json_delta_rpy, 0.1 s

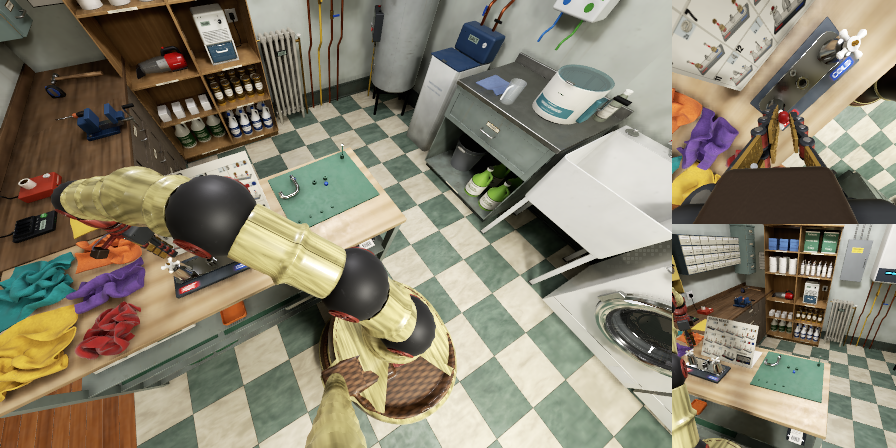R 502 561 194, 0 -1 -100, -64 -77 1, 17. Base. Camera 39 174 860, 46 -19 -86, -38 -93 1

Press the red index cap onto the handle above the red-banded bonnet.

{"arm": {"position": {"x": -2.0, "y": 9.5, "z": -1.7}, "grip": 0.08}}
